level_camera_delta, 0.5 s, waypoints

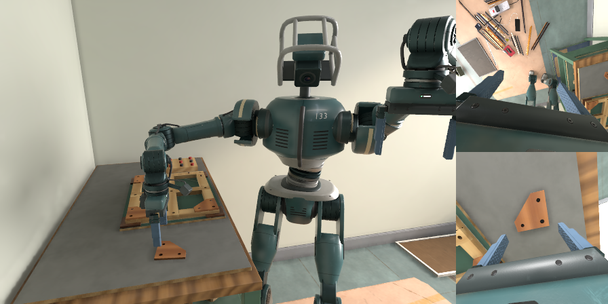R -199 450 749, 0 100 0, 6 0 -100, 102. L 359 163 556, 0 100 0, -96 0 29, 110. Base. Camera 529, 0 28 96, 100 1 0

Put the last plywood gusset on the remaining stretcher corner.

R500555500500500500500 L500500500
